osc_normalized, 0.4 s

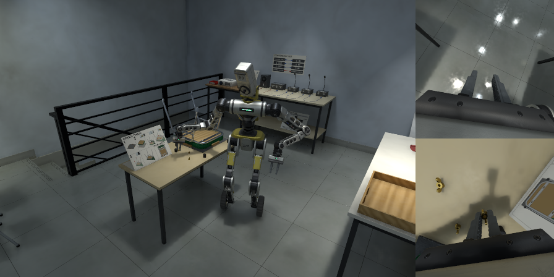R 127 -607 688, 8 -3 -100, 38 -92 5, 14. L 329 269 721, 52 -7 -85, -14 -99 0, 34. Base. Camera 2058 286 1720, -87 -28 -40, -30 95 0

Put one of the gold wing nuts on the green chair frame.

[0.459, -0.022, 0.417, -0.132, -0.331, 0.189, 1.00, 0.000, 0.000, 0.000, 0.000, 0.000, 0.000, 0.39, 0.000, 0.000, 0.000]
